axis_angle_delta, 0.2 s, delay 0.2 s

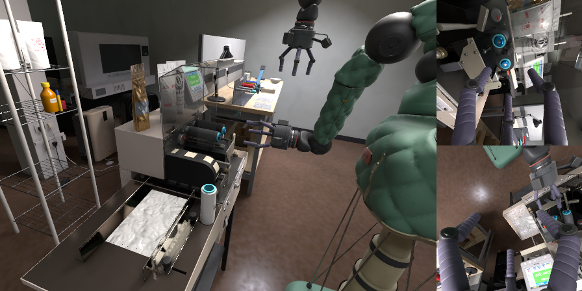R 470 -154 1301, 0 0 -100, 0 100 0, 102. L 585 -14 1096, 100 -4 -5, 6 27 96, 72. Camera 484 745 1394, 24 -87 -43, -95 -31 8

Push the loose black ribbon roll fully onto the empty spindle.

right position: 0.0 0.0 0.0; gripper: 10.2
left position: -3.4 0.4 1.4; rotation: -0.37 -0.93 0.04 0.6; gripper: 7.9
